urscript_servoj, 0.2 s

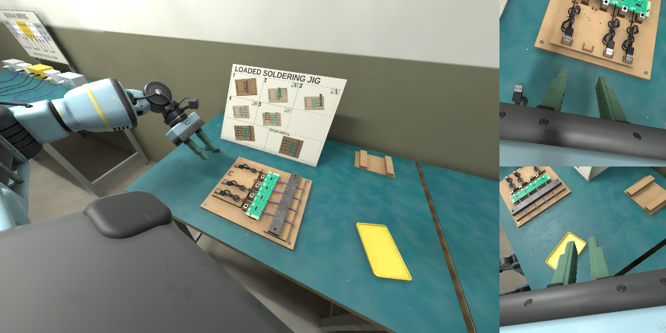R joints 129 60 -86 93 -52 62 -47, 579 -225 218, 20 74 -65, 97 -26 0, 17. L joints 103 86 -75 99 -54 70 -72, 467 413 88, 16 -63 -76, -97 -25 0, 39. Torso joints 326. Base. Head 36 45. Camera 205 48 448, 57 41 -71, 59 -81 0
servoj([2.2505, 1.0393, -1.5060, 1.6279, -0.9044, 1.0835, -0.8240]) # right
rq_move(216) # right
servoj([1.7968, 1.5034, -1.3061, 1.7274, -0.9375, 1.2158, -1.2488]) # left
rq_move(165) # left
set_torso([0.326])
set_base([0.000, 0.000, 0.0000])
set_head([0.6307, 0.7906])

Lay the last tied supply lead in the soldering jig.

servoj([2.2498, 1.0390, -1.5062, 1.6271, -0.9037, 1.0834, -0.8252]) # right
servoj([1.9364, 1.4259, -1.4282, 1.5319, -0.9748, 1.2945, -1.3017]) # left
set_base([0.000, 0.000, 0.0001])
